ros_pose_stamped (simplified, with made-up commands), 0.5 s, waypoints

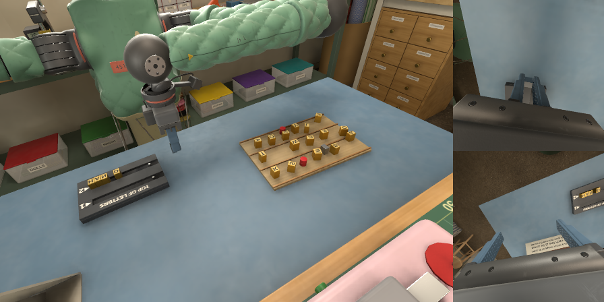R 633 -410 273, 0 0 -100, 0 100 0, 110. L 641 50 77, 0 1 -100, 100 0 0, 17. Camera 1120 37 442, -72 22 -66, 36 93 -8
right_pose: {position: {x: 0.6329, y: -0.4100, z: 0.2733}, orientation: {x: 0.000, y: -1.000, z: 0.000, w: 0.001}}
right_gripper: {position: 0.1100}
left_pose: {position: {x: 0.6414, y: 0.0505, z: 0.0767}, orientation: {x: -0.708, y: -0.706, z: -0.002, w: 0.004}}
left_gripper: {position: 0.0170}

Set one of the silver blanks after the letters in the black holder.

right_pose: {position: {x: 0.6328, y: -0.4098, z: 0.2731}, orientation: {x: 0.000, y: -1.000, z: 0.001, w: 0.001}}
left_pose: {position: {x: 0.6309, y: -0.0720, z: 0.0687}, orientation: {x: -0.669, y: -0.743, z: 0.000, w: 0.000}}
left_gripper: {position: 0.0101}
